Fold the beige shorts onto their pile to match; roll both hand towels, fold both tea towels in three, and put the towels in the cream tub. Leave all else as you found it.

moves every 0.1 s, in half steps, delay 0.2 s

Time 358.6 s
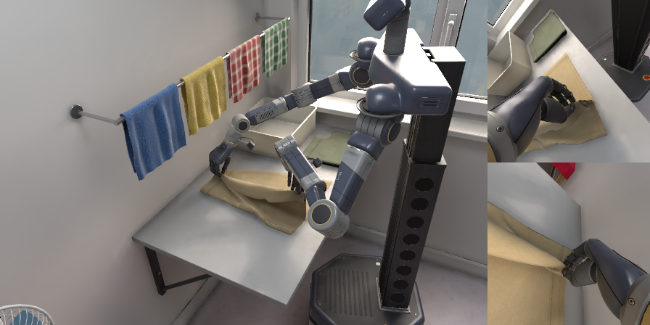C534 R456746600489598513423500436000t517542623i521558626m504556625r487551622l473552609e551680641 L533730541489598482452479415000t518454622i524441625m504444624r488447621l473445609e544690457

R508502509 L539506559493500504500
R508502509 L537508555493500504500
R507502505 L536508551494500506500
R507502505 L535508549494500506500
R507504505 L533510545493500504500
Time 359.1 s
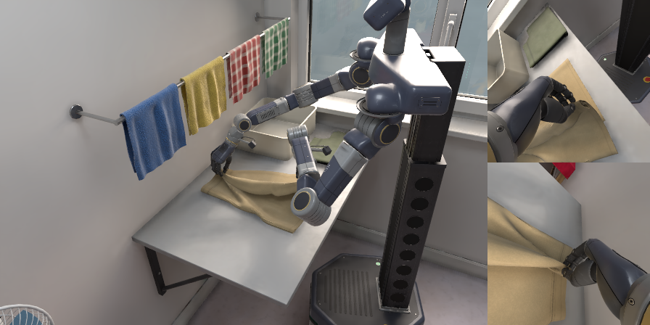C534 R458747602489598513423500436000t517542623i521558626m504556625r487551622l473552609e552681642 L543732556485595474452470417000t518454622i524441625m504444624r488447621l473445609e534692473

R507504508 L530512543493500504500
R507504508 L528514540493500504500
R506504506 L526514536494500506500
R507506505 L525516534496500505500
R507506505 L524520533497500502500
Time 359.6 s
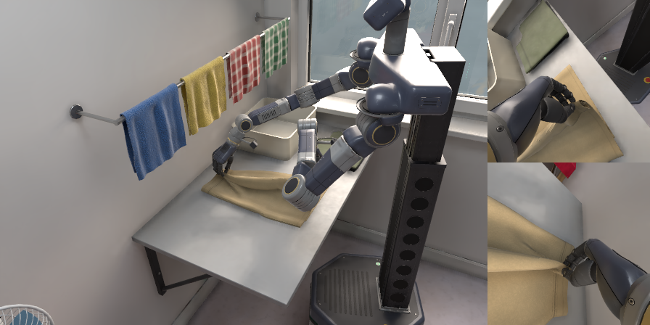C534 R459749604489598513423500436000t517542623i521558626m504556625r487551622l473552609e554682643 L551735568481592467454462420000t518454622i524441625m504444624r488447621l473445609e529693491

R507508505 L524522533497500502500e497496543
R506510506 L522526529496502505500
R506510506 L521530527496500505500
R506510506 L521532527497500502500
R506510506 L520532526497500502500
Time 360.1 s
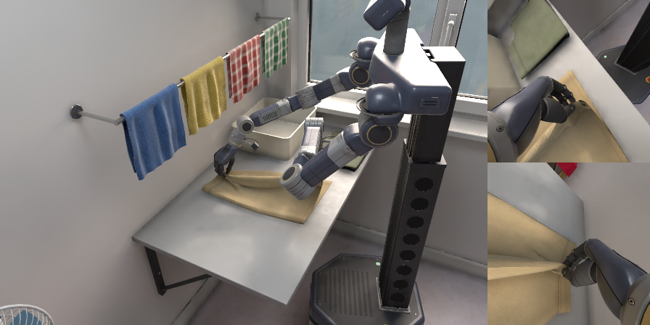C534 R460752606489598513423500436000t517542623i521558626m504556625r487551622l473552609e555683643 L556742578478590462455456422000t518454622i524441625m504444624r488447621l473445609e529692505

R506512506 L519536524497500502500
R506512506 L516538520495500503500
R507514505 L515540519495500503500
R506512503 L513538515498500504500
R503506501 L508522507
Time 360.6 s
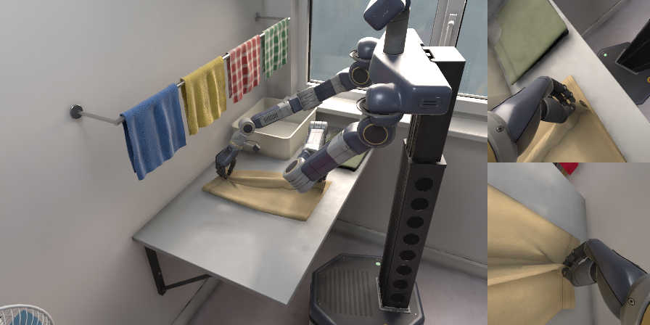C534 R461755608489598513423500436000t517542623i521558626m504556625r487551622l473552609e557685643 L561752585476587457456451425000t518454622i524441625m504444624r488447621l473445609e532694515

R502500499
hold
hold
hold
L503500501
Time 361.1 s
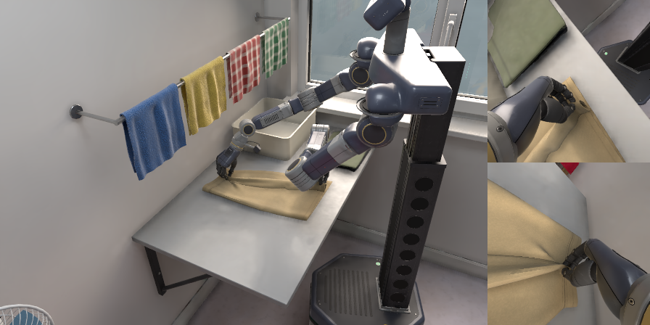C534 R462757608489598513423500436001t517541623i521558626m504556625r487551622l473552609e558686643 L562756586475587457457450425000t518454622i524441625m504444624r488447621l473445609e534694518

Rt499508497i499491497m500496498r500501500l500502500 Lt500481491i496515495m500505498r500499500l500499500
Rt498499500i500498499m500501500r500506500l500506500 Lt498498499i497506498m500499500r500495500l500495500
R502498499t498493501i500502499m500503500r501508500l500507500 L503496498t497510502i497500500m500496501r500493500l500494500
R504498500t498492501i500503499m500504500r501508499l499508500 L503496501t498513502i498499500m500495501r500494500l500494500
R505498501t499490501i500507500m500506500r500508500l500507500 L503496501t498515502i499495500m500493501r500494500l500494500
